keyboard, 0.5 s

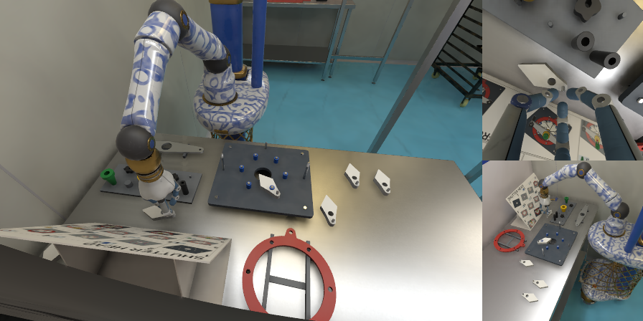R -222 562 343, 1 100 0, 99 -1 -13, 16, tips 0 -16 146, 14 8 146, -14 8 146. Base. Camera 620, -1 73 68, 100 1 0

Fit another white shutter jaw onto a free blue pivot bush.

> d1 f24
